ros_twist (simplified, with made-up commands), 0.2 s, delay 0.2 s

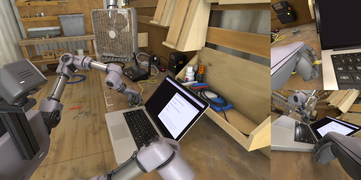R 632 35 23, -16 34 -93, 12 94 33, 5, tips 15 37 124, 21 57 125, 5 57 126, -12 58 122, -31 59 110. L 494 400 3, 21 -29 -93, -71 -70 5, 2, tips 15 -33 108, 22 -56 111, 5 -45 63, -12 -43 55, -28 -40 51. Base. Camera 614 -412 541, -13 88 -46, 99 13 -4

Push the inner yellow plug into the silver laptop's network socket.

right_twist: {linear: {x: 0.000, y: 0.000, z: 0.000}, angular: {x: 0.00, y: 0.00, z: 0.00}}
right_gripper: {position: 0.005}
right_thumb: {thumb_x: 0.000, thumb_y: 0.000, thumb_z: 0.000}
right_index: {index_x: 0.000, index_y: 0.000, index_z: 0.000}
right_middle: {middle_x: 0.000, middle_y: 0.000, middle_z: 0.000}
right_ring: {ring_x: 0.000, ring_y: 0.000, ring_z: 0.000}
right_little: {little_x: 0.000, little_y: 0.000, little_z: 0.000}
left_twist: {linear: {x: 0.008, y: -0.003, z: 0.005}, angular: {x: 0.32, y: 0.11, z: -0.30}}
left_gripper: {position: 0.000}
left_thumb: {thumb_x: 0.000, thumb_y: 0.000, thumb_z: 0.000}
left_index: {index_x: 0.000, index_y: 0.000, index_z: 0.000}
left_middle: {middle_x: 0.000, middle_y: 0.000, middle_z: 0.000}
left_ring: {ring_x: 0.000, ring_y: 0.000, ring_z: 0.000}
left_little: {little_x: 0.000, little_y: 0.000, little_z: 0.000}
cmd_vel: {linear: {x: 0.000, y: 0.000}, angular: {z: 0.00}}
